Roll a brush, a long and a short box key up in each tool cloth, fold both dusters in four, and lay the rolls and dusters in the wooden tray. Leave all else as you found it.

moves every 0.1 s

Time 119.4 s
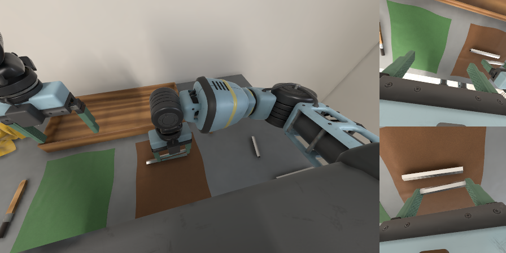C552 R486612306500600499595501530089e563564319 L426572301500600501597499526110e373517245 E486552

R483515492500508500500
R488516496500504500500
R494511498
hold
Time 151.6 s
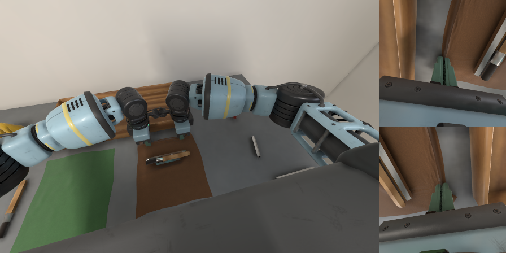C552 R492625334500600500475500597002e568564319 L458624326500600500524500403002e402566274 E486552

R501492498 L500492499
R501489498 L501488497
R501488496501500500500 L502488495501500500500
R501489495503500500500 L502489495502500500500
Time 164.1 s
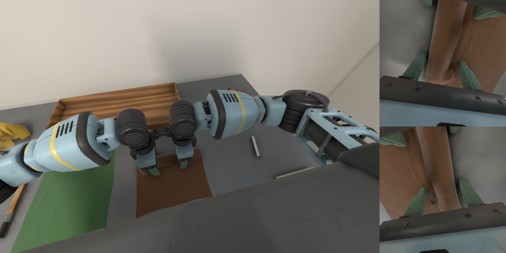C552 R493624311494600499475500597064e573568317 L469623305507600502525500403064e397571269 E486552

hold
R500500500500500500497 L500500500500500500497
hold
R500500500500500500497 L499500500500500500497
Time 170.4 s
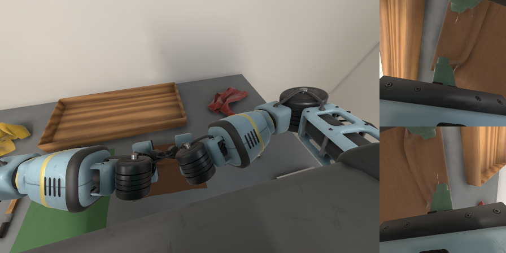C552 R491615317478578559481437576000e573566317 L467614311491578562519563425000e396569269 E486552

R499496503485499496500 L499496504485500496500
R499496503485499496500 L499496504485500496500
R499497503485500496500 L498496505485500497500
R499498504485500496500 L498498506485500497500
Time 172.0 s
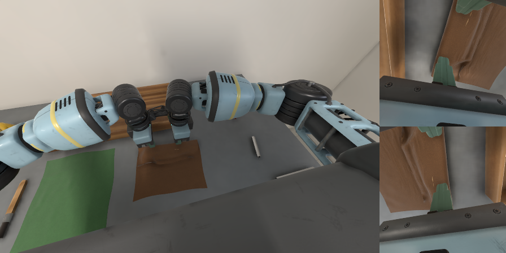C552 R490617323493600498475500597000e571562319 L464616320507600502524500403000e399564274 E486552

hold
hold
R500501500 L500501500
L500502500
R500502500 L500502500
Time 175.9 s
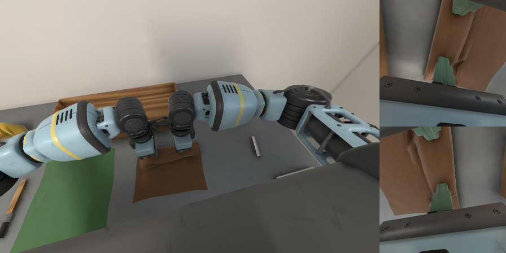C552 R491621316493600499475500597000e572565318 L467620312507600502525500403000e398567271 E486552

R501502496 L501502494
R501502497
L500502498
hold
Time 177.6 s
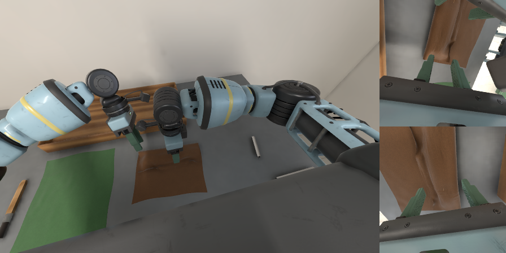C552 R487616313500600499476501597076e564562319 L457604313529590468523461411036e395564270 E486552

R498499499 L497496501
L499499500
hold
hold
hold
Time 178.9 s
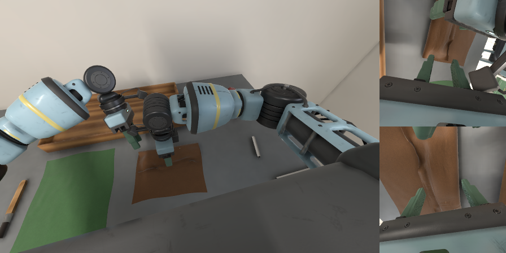C552 R480620312500600500476500597076e558564318 L456603313531588465522457412036e395564271 E486552

R500510500
R500507500
R500503500
hold
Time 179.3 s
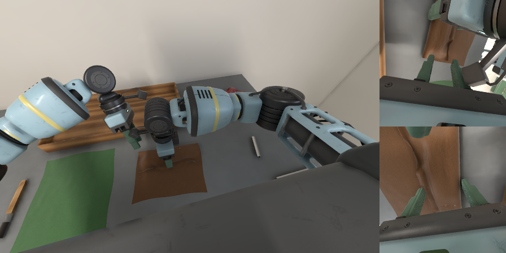C552 R481622312500600500476500597076e558566318 L456603313531588465522457412036e395564271 E486552

hold
R500501500
R500502500
R500504500
R500504500500499500500
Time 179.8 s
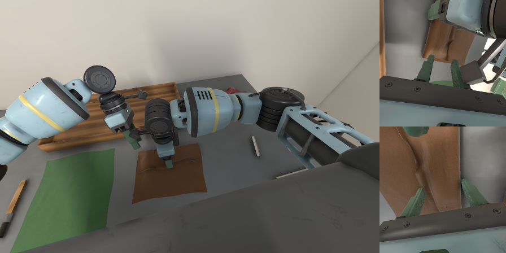C552 R481623312500600500475500597076e558566318 L456603313531588465522457412036e395564271 E486552

R500504500
R500503500
R500503500
hold
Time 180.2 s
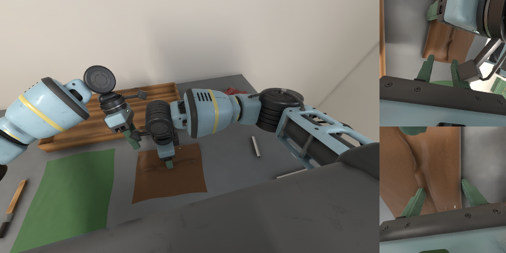C552 R481625312500600500475500597076e558567317 L456603313531588465522457412036e395564271 E486552

hold
hold
R500500500500500500497
hold
R500500500500500500497
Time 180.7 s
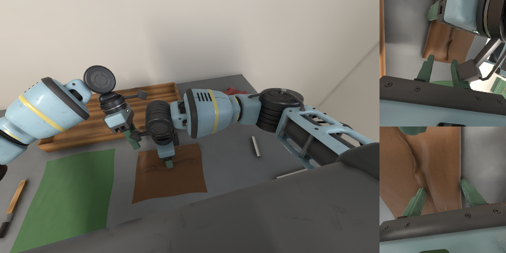C552 R481625312500600500475500597070e558567317 L456603313531588465522457412036e395564271 E486552

hold
R500500500500500500497
hold
R500500500500500500497
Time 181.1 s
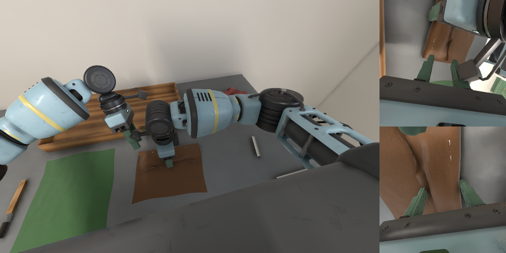C552 R481625312500600500475500597064e558567317 L456603313531588465522457412036e395564271 E486552

hold
R500500500500500500497
hold
R500500500500500500497
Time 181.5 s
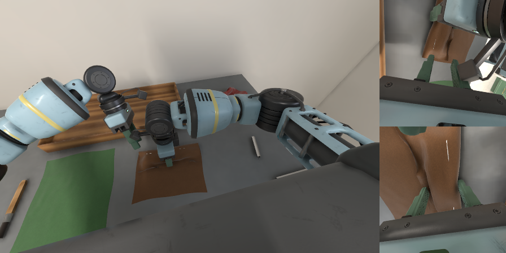C552 R481625312500600500475500597058e558567317 L456603313531588465522457412036e395564271 E486552

hold
R500500500500500500497
hold
R500500500500500500497
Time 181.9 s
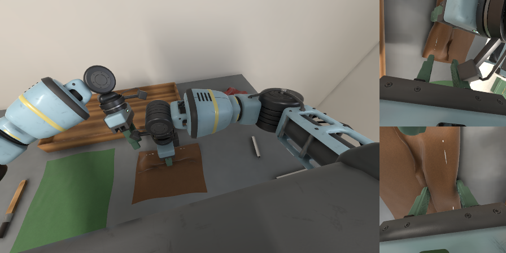C552 R481625312500600500475500597052e558567317 L456603313531588465522457412036e395564271 E486552

hold
R500500499500500500497
hold
R500500500500500500497
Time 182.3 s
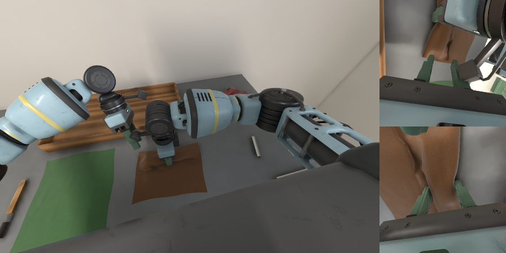C552 R481624312500600500475500597047e558567317 L456603313531588465522457412036e395564271 E486552

hold
R500500500500500500497
hold
R500500500500500500497
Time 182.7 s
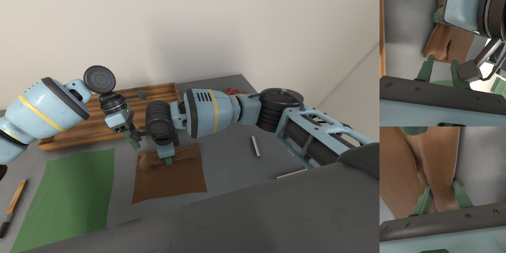C552 R481624312500600500475500597041e558567317 L456603313531588465522457412036e395564271 E486552

hold
R500500500500500500497
hold
R500501500500500500497
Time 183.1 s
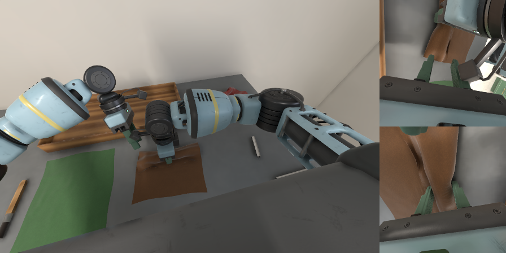C552 R481624312500600500475500597035e558567317 L456603313531588465522457412036e395564271 E486552

hold
R500500500500500500497
hold
R500500500500500500497
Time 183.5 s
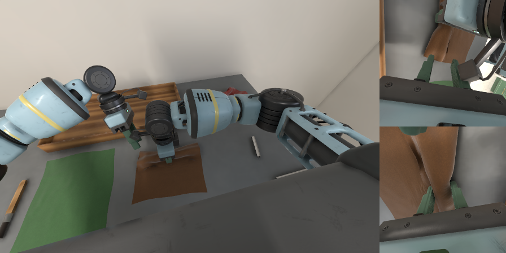C552 R481625312500600500475500597031e558567317 L456603313531588465522457412036e395564271 E486552

hold
hold
hold
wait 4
R500500500502500501500
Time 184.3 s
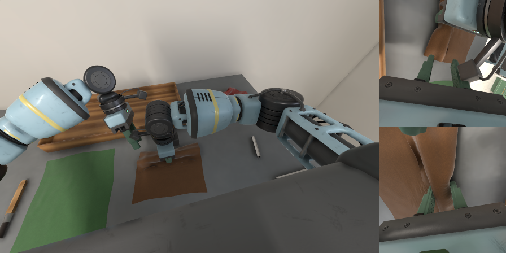C552 R480624312500600501475499597031e558567317 L456603313531588465522457412036e395564271 E486552

R500499500504500501500
R500499500506500502500
R500498500508500502500
R500498501509501502500
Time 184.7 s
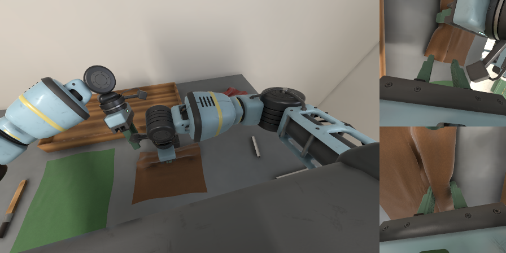C552 R480624312497599511475489596031e558567318 L456603313531588465522457412036e395564271 E486552

R500498501510501503500
R500497501510500503500e501495502
R500498501510500502500
R500498501509500502500
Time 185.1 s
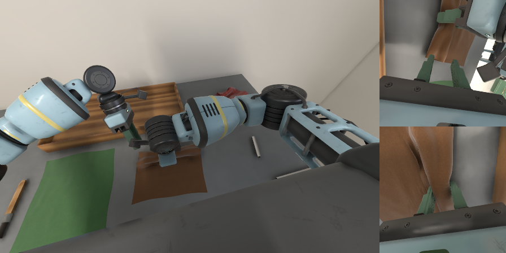C552 R480623312493596526476473593031e559565318 L456603313531588465522457412036e395564271 E486552

R500498500509500502500
R500498500510500502500
R500498500510500503500
R500498501509500503500
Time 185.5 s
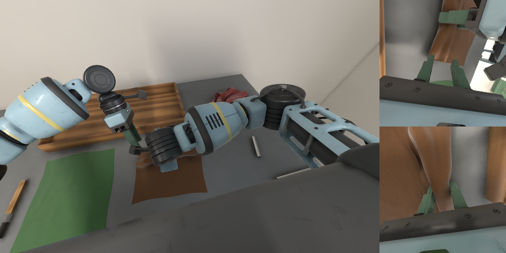C552 R480622312489591539478459589031e558565318 L456603313531588465522457412036e395564271 E486552

R500498500509500502500
R500498500509500502500
R500498500510500502500
R500499500510500502500
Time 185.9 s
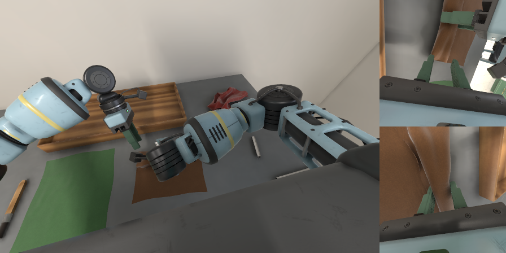C552 R481621312487584552479446582031e557565318 L456603313531588465522457412036e395564271 E486552

R500499500509500502500
R500499500509500503500
R500499500509500503500
R500499500510500502500e493499499
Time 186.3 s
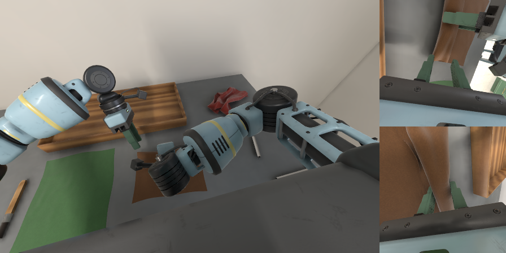C552 R480620312483576563482435573031e555566317 L456603313531588465522457412036e395564271 E486552

R500499499510500502500
R500499500509500502500
R500499500509500502500
R500499500510500502500
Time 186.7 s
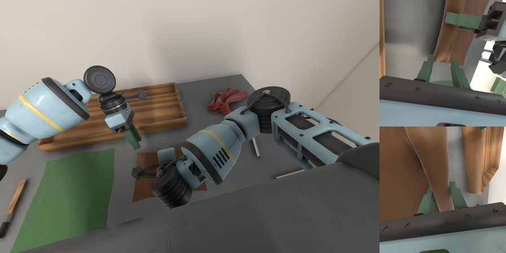C552 R480620312481565574484424563031e552567317 L456603313531588465522457412036e395564271 E486552

R500499499510500502500
R501500500509500503500
R500500500509500503500
R500500500507501502500
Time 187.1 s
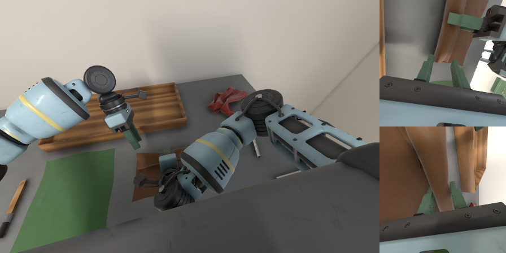C552 R480619312479553582487415552031e549568316 L456603313531588465522457412036e395564271 E486552

R500500500505500501500
R500501500503500500500
hold
hold
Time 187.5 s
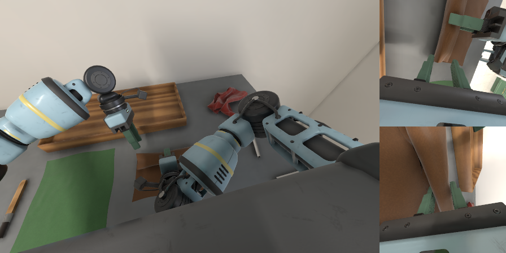C552 R481619312479550584487413548031e547569315 L456603313531588465522457412036e395564271 E486552

hold
hold
hold
hold
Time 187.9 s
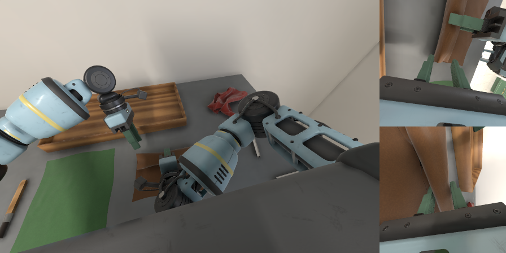C552 R481619312479550584487413548031e547569315 L456603313531588465522457412036e395564271 E486552

R500500501 L504501499499500500526
R500499501 L508503498498500499500
R500498501 L513505497498500498500
R500497501 L517505496497499498500
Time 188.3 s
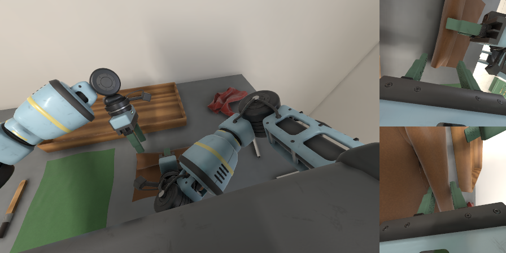C552 R481618312479550584487414549031e548569315 L461605312532587463522455414062e396565271 E486552

R500497500e499495502 L518505495497499498500
R500496500 L517505496497500498500
L514504496497500499500
R500497500 L510503497498499499500
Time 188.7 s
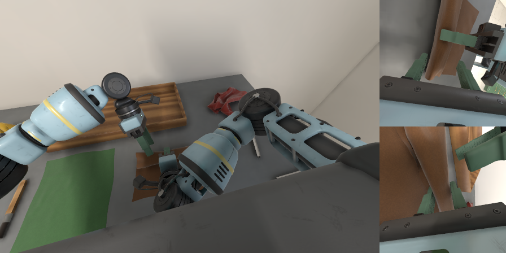C552 R481617312479550584487414549031e547567316 L467606310535584459521450416062e400568273 E486552

L506502499
L502500500
hold
hold
L500502499e499498500
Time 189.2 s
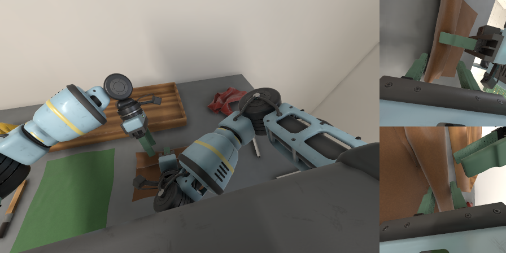C552 R481617312479550584487414549031e547567316 L468607310535584459521450416062e401568273 E486552

L501505498e499499500
L503507496
L504509495
L504509495
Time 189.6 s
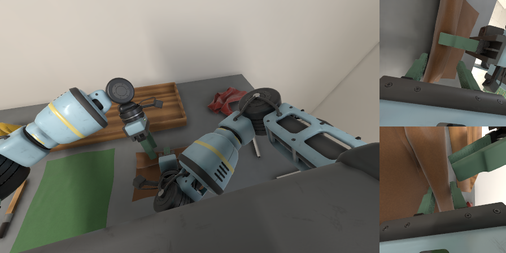C552 R481617312479550584487414549031e547567316 L470609309535584459521450416062e401569273 E486552

L503509495
L503509495
L504509496
L504510496
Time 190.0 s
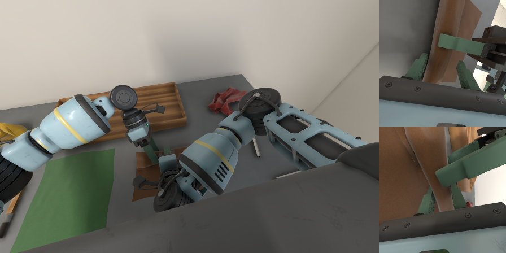C552 R481617312479550584487414549031e547567316 L471614307535584459521450416062e401571272 E486552

L504510495
L503507496
L502505497
hold
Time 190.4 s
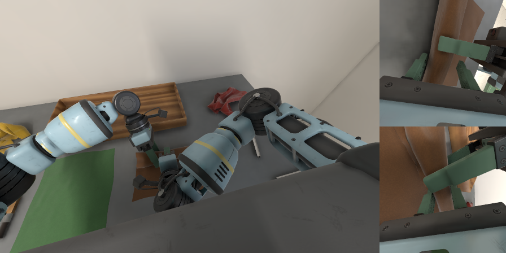C552 R481617312479550584487414549031e547567316 L472617305535584459521450416062e401573271 E486552

hold
hold
L500500500500500500497
L500500500500500500496
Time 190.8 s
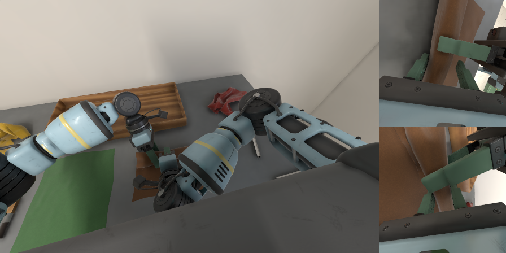C552 R481617312479550584487414549031e547567316 L472617305535584459521450416058e401574271 E486552

L500500500500500500497
R500500500500500500497
L501500500500500500497
hold
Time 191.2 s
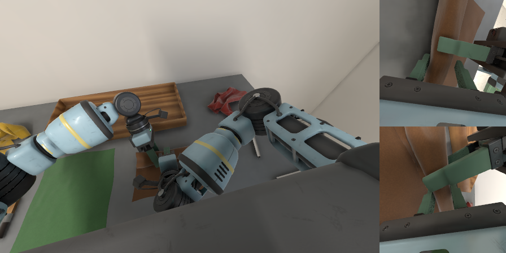C552 R481617312479551584487414549031e547567316 L473617305535584459521450416053e401574271 E486552

L500500500500500500497
hold
L500500500500500500497
L500500500
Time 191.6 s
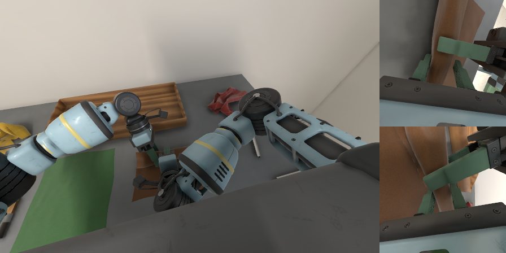C552 R481617312479551584487414549031e547567316 L473617305535584459521450416047e401574271 E486552

L500500500500500500497
hold
L500500500500500500497
hold
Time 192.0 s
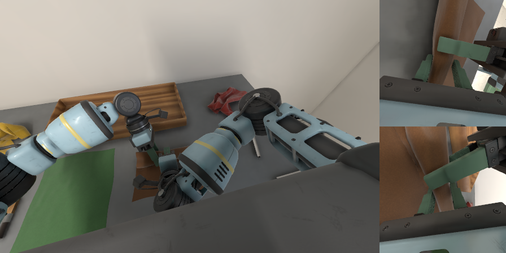C552 R481617312479551584487414549031e547567316 L473617305535584459521450416041e401574271 E486552

L500500500500500500497
hold
L500500500500500500497
hold
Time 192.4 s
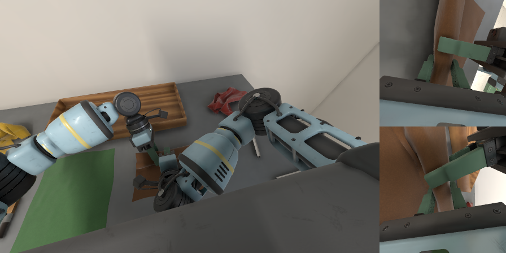C552 R481617312479551584487414549030e547567316 L473617305535584459521450416035e401574271 E486552

R500499500 L500500500500500500497
hold
L500500500500500500497
hold
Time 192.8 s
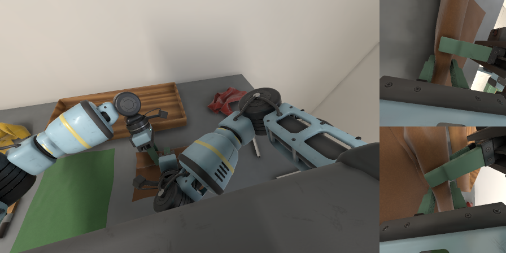C552 R481617312479551584487414549030e547567316 L472617305535584459522450416031e401574271 E486552

R500500500
hold
hold
L501500500500501499500
L501500501
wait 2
